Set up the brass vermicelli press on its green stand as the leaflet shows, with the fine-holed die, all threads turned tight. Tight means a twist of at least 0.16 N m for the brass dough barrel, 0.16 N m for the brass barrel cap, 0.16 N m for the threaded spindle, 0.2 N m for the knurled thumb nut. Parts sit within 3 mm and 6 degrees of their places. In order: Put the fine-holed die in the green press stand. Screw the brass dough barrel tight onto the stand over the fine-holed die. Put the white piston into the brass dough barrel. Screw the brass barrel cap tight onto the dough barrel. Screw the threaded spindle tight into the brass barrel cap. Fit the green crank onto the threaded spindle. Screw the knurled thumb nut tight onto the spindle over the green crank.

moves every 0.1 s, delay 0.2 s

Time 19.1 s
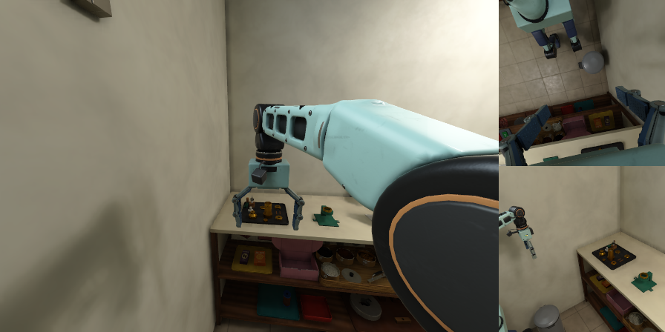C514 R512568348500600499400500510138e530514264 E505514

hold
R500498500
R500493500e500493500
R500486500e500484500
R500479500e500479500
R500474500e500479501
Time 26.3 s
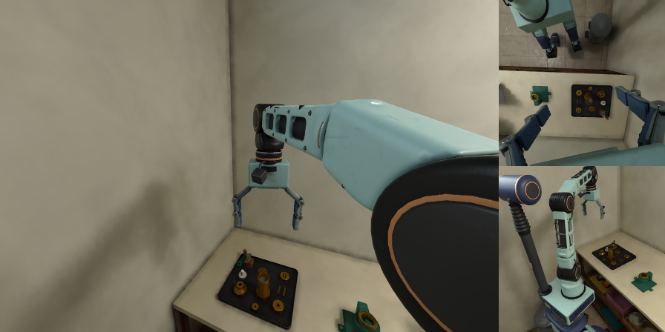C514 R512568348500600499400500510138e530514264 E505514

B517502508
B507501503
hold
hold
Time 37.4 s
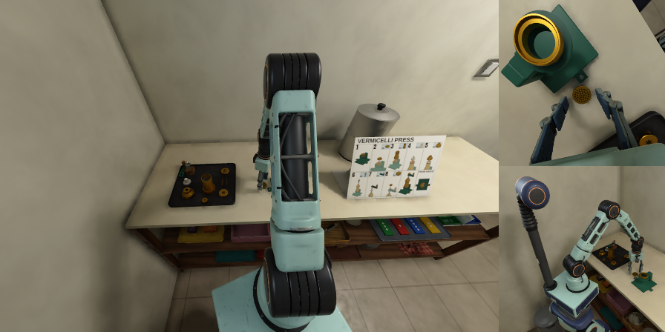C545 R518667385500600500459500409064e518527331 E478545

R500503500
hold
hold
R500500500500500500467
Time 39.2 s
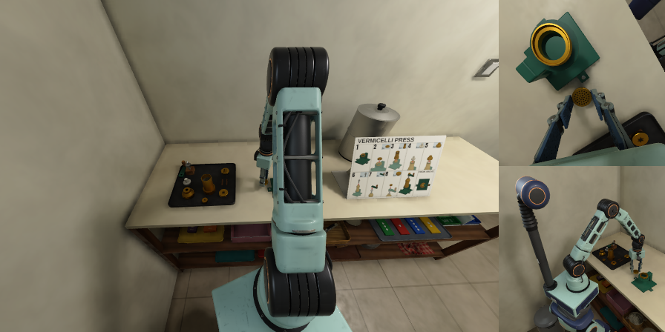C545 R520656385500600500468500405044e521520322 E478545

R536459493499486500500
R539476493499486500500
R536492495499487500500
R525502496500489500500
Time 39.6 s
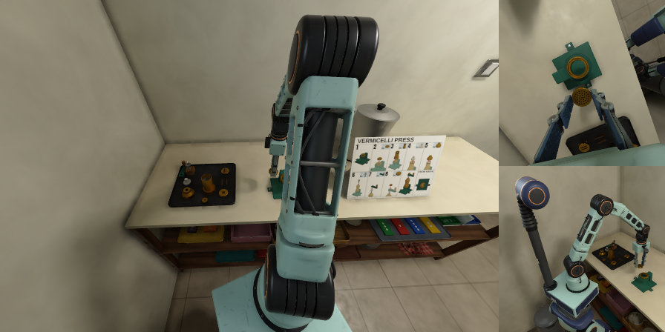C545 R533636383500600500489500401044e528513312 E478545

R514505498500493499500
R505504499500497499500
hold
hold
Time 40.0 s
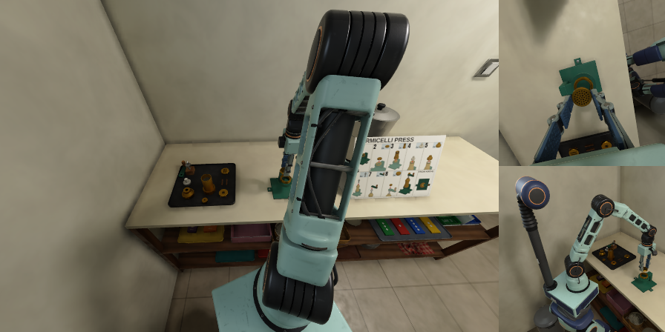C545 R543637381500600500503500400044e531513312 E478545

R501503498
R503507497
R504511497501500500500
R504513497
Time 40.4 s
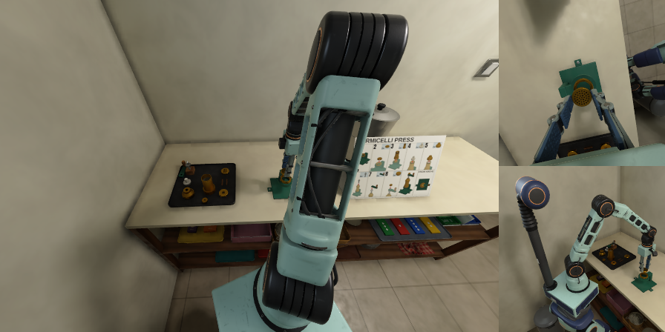C545 R543638380500600500503500400044e531513312 E478545

R503514497
R502512498
R501509499
R500506500
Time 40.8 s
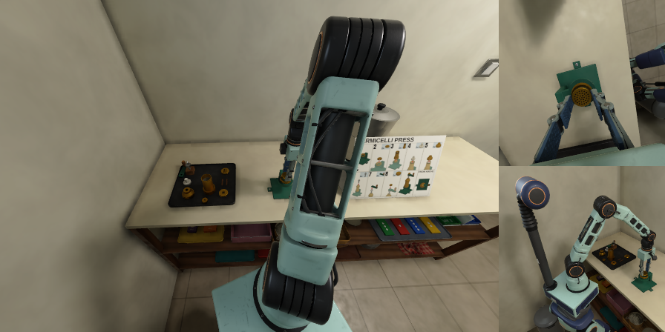C545 R544644379500600501503501400044e533515314 E478545

R499504500
R499503500
hold
hold
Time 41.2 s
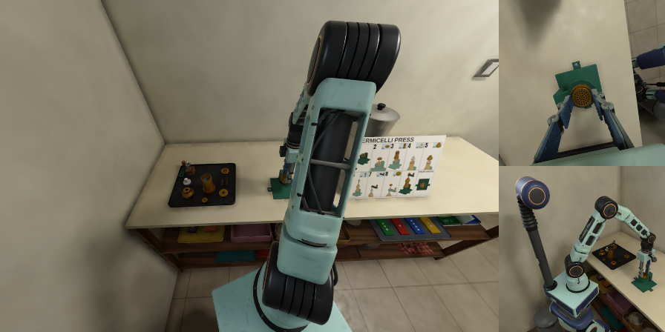C545 R544646379500600501503501400044e533516315 E478545

R500500500500500500512
hold
hold
hold
hold
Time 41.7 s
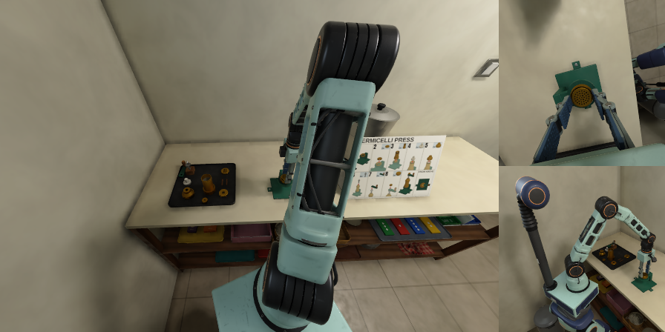C545 R544646379500600500503500400056e533516315 E478545

R499495500500499500500
R496487500500497500519
R487476499500494500500
R477468499500491500500
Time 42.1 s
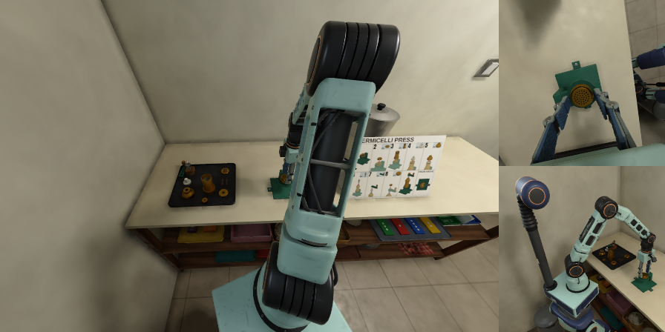C545 R544645379500600500505500400056e532515314 E478545

R463464499500490500500
R451466499500490500500
R443472499499489500500
R440479499499489500500
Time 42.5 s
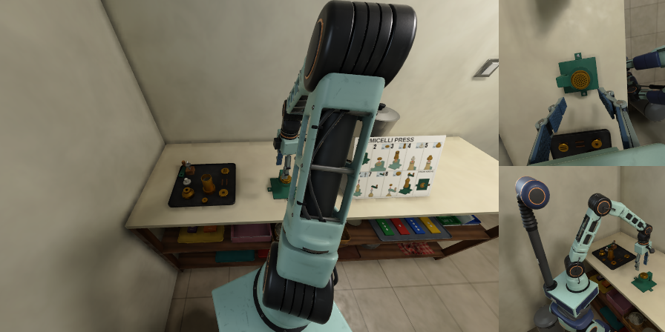C545 R528629379500600501519501402075e526509305 E478545

R437486499500489500500
R436493499500489500500
R436499500500490501500
R436504500499490501500
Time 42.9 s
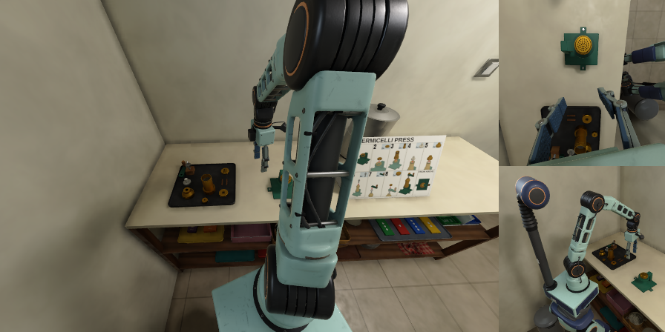C545 R505623379501600501534501406075e519508304 E478545

R436508499500489501500
R436513499500489500500
R438518498500489500500
R441522498500489501500
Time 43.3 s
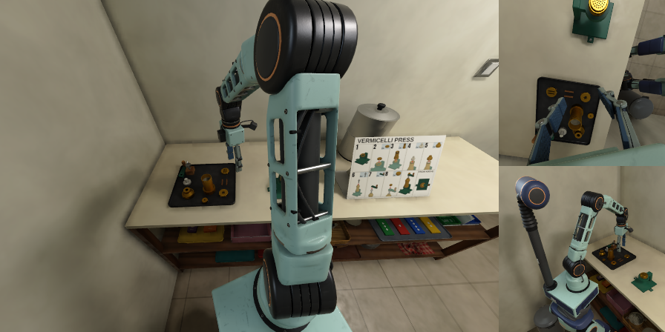C545 R478625379500600500548500412075e510513311 E478545

R451524498500489501500
R463525499500490501500
R477520499501493501500
R489514500501495501500
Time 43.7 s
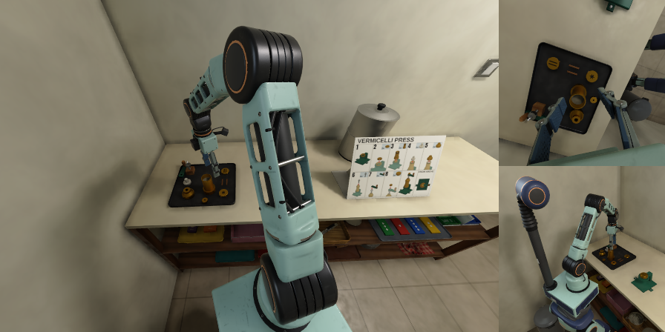C545 R454634379501600499562499421075e500521320 E478545

R497506499
hold
hold
R500500500
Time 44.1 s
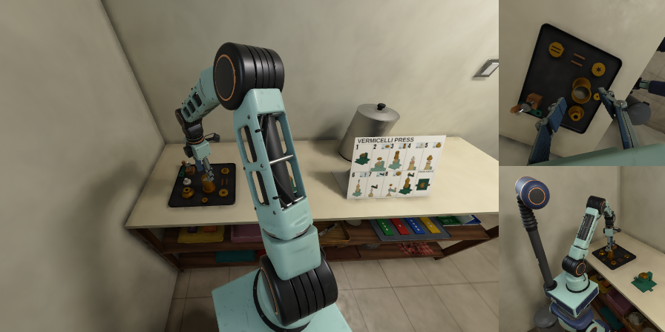C545 R450640378500600500566500425075e499522322 E478545

hold
R500501500
R500502501
R499506501
R499510500
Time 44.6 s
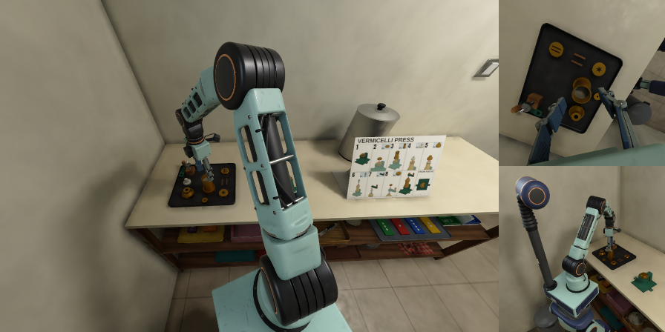C545 R450640379500600500566500425075e499523322 E478545

R500514500
R500517500e493506505
R500517500
R500514500
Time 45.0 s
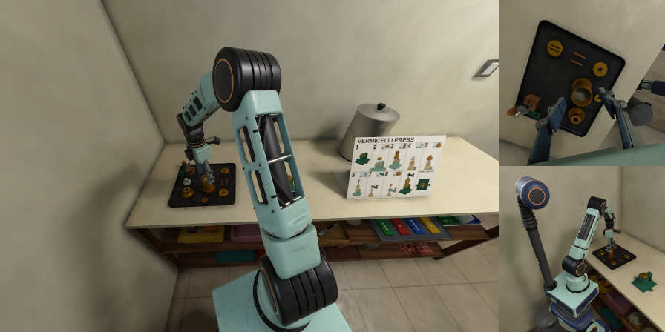C545 R450646379500600500566500425075e497525324 E478545

R500510500
hold
hold
R500499501500499500460
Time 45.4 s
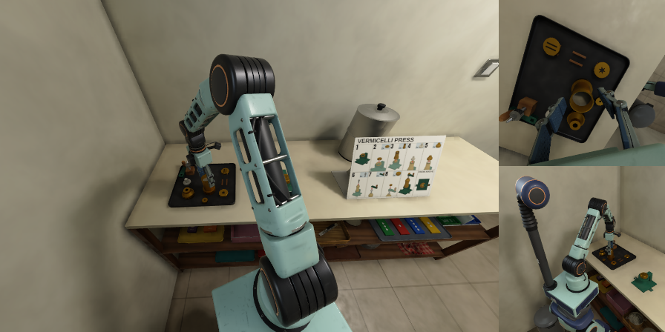C545 R449650379500600500566500425075e496527325 E478545

hold
R500500500500500500500
hold
hold
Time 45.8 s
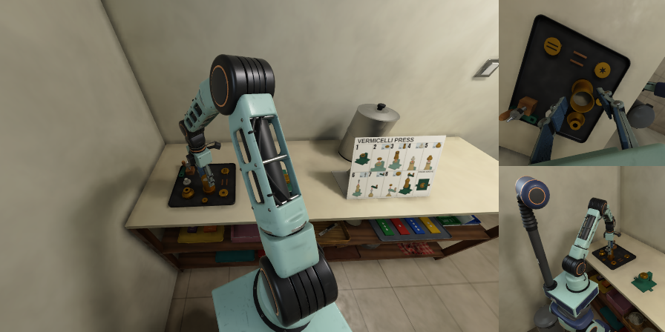C545 R449650379500600500567500426056e496527326 E478545

hold
hold
hold
R500493501
R502485501500499500500
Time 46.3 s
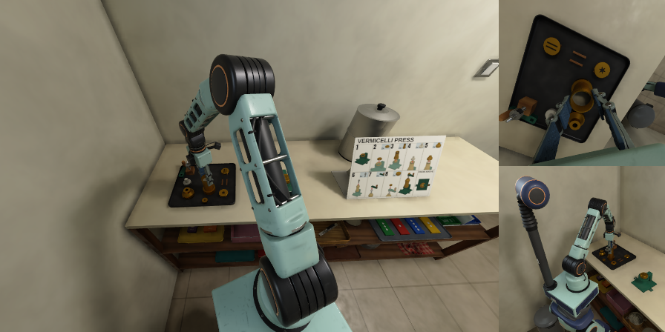C545 R449650379500600500567500425047e496527326 E478545

R509470500500497500500
R519457499500494500500
R532450500500492500500
R542452500500491500500
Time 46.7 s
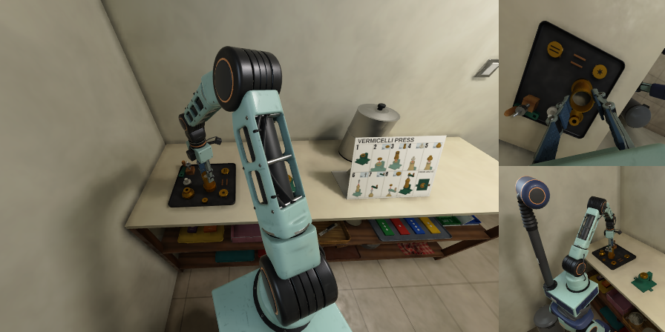C545 R454639379500600500570500429047e501521321 E478545

R551456499500491500500
R555461498500491499500
R559466498500491499500
R561472498500491499500
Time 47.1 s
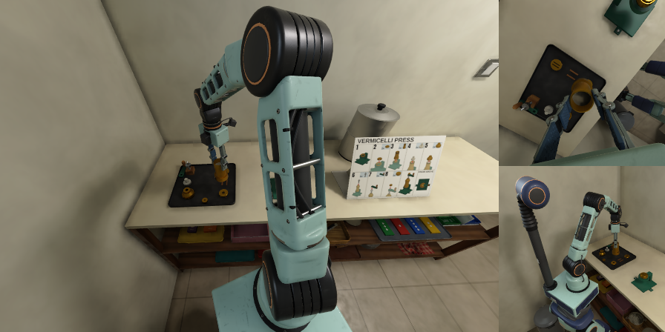C545 R477618378500600500580500440047e513511309 E478545

R564478498500491499500
R564483498500491499500
R565489498499491499500
R567494498500491499500
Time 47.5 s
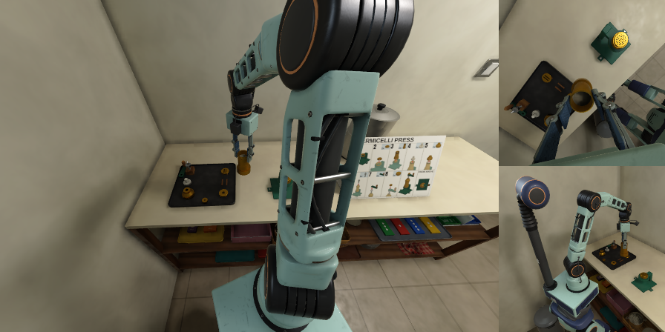C545 R504610377500600500588501452047e521506298 E478545

R567503498500491499500
R563510498500491499500
R553519499500491499500
R542523499500491499500
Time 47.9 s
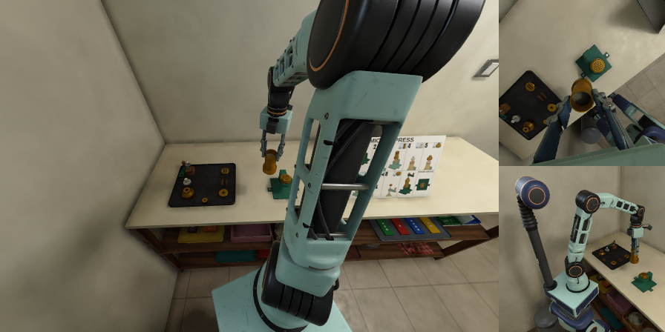C545 R529612376500600500593500463047e528505295 E478545

R524519499500493499500
R511513500500496500500
R503505500500498500500
hold
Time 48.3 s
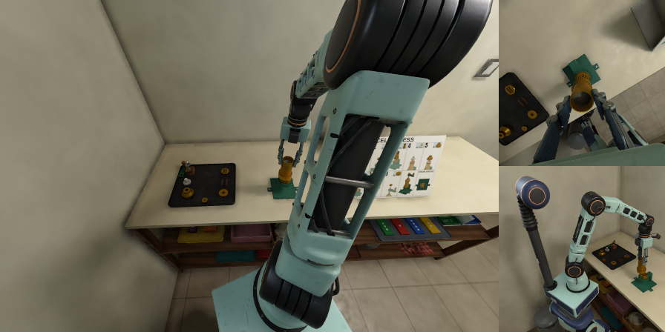C545 R541621375500600500596500472047e532507298 E478545

hold
hold
R503503505
R506508509501500500500
R506512510
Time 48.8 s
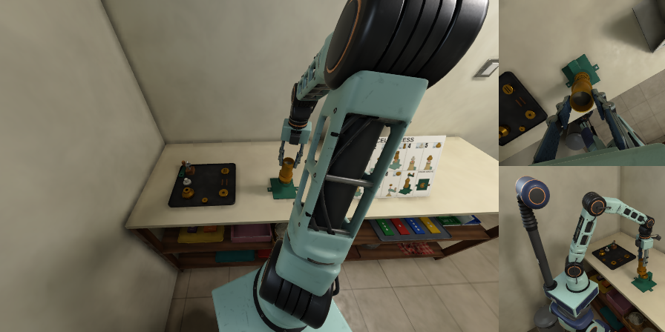C545 R542621375500600500596500473047e533508300 E478545

R505512508
R502509504
R500506501
R500504499
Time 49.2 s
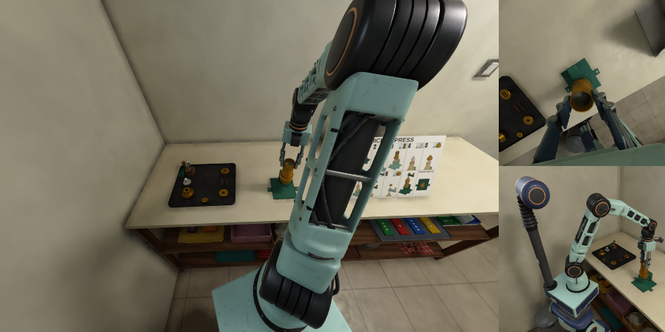C545 R544627379500600501596500473047e535510304 E478545

R500504499
R500503500
R500501500500502500500
R500501500500512500500
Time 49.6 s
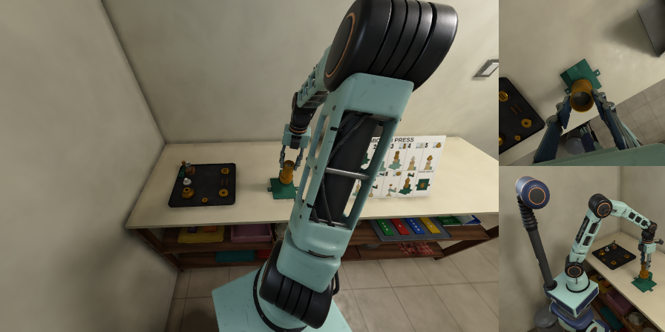C545 R544630379500600501596500473047e536511305 E478545

R500501500500524500500
R500501500500539500500
R500500500500549500500
R500500500501554501500
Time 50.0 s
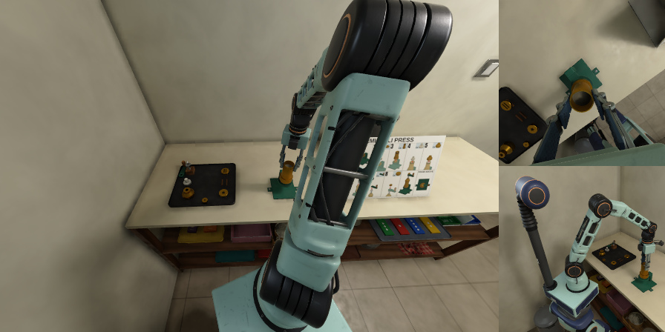C545 R544630379500600501586500449047e534511306 E478545

R500500500501556501500
R500500500501556501500
R500500500500555501500
R500500500500555501500
